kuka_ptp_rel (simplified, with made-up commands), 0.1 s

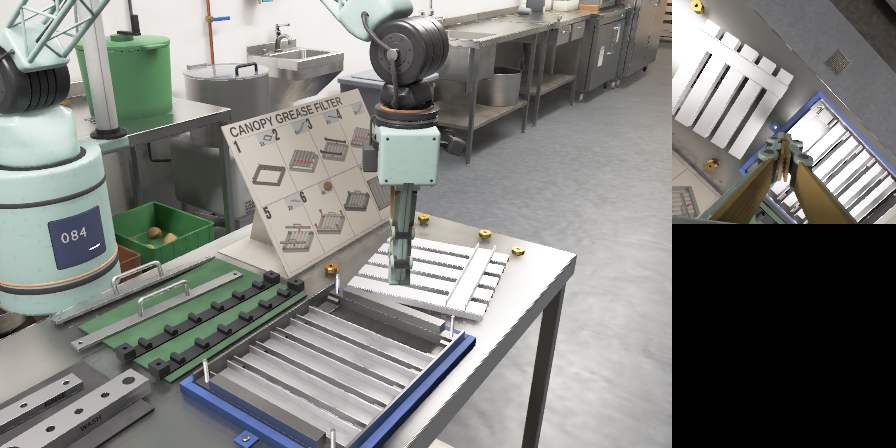R joints -6 48 84 0 48 -31, 920 94 962, 0 0 -100, 61 -79 0, 0. Torso joints 153. Base. Camera 1357 -640 1422, -56 73 -41, 79 61 0

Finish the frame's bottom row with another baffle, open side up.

PTP_REL {A1 -0.65, A2 0.23, A3 -0.59, A4 -0.30, A5 0.36, A6 -3.06}
